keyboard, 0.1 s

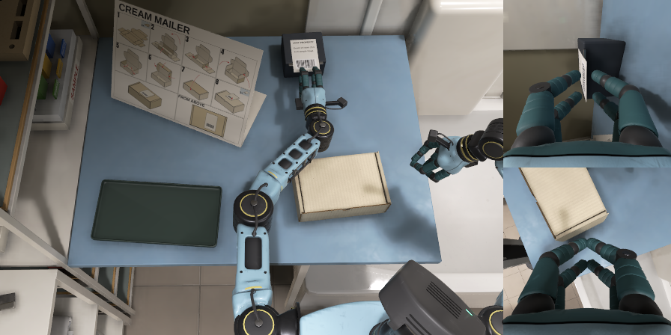R 415 1132 524, -44 88 15, 33 0 95, 0, tips 19 -7 131, 19 7 131, -19 7 130, -19 -7 130. L 163 1223 847, -7 18 98, 1 98 -18, 14, tips 19 13 132, 19 -16 131, -19 -16 131, -19 16 131. Base. Camera 2159, 0 91 41, 100 0 0

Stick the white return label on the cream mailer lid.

L> w2 x10 thumb 0 -2 0 index 0 2 0 middle 0 2 0 ring 0 -2 0
